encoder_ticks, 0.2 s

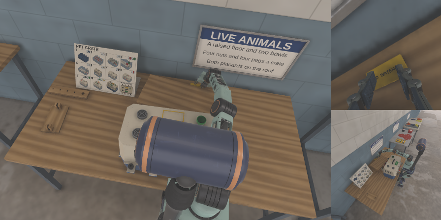R joints 6 80 23 36 -14 37 15, 859 56 51, 49 18 -85, -17 -94 -29, 44. Torso joints 315. Base. Camera -232 172 1192, 58 6 -81, 17 -98 5
2121,2961,2309,2456,1888,2464,2221,44,315,0,0,2048

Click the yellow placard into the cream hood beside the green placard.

2118,2975,2310,2440,1889,2465,2216,44,315,0,0,2048
